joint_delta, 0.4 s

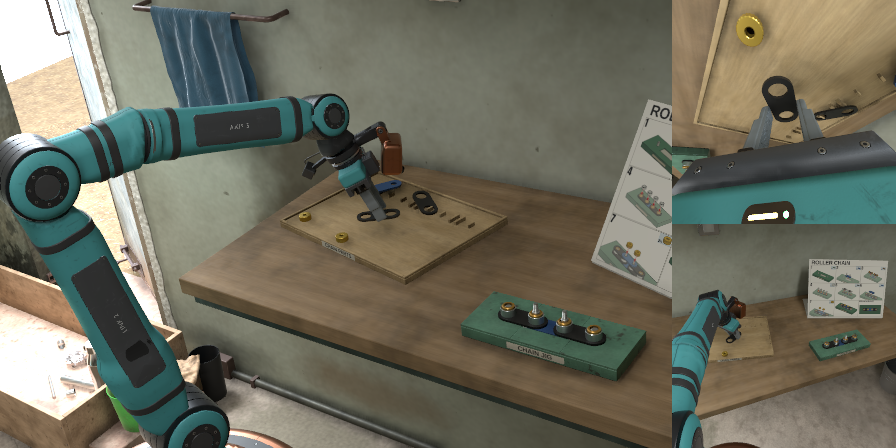R joints 2 -17 121 -15 59 43, 540 -71 925, 29 -24 -93, 64 77 0, 35. Camera -495 -1451 1809, 49 74 -46, 78 -61 -14

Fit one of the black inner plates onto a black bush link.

R632512469518504432490
